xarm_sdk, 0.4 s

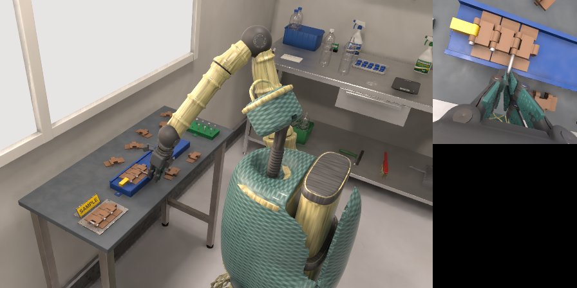R 539 24 48, 30 1 -95, 2 -100 0, 8. Base. Camera -268 1087 1100, 38 -75 -55, -86 -50 9
arm.set_servo_cartesian([539.5, 23.8, 48.3, -179.8, -17.5, 1.1])
arm.set_gripper_position(60)
base.move(0.0, 0.0, 0.0)

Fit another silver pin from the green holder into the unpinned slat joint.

arm.set_servo_cartesian([541.1, 25.0, 49.2, -179.8, -17.7, 1.1])
arm.set_gripper_position(0)
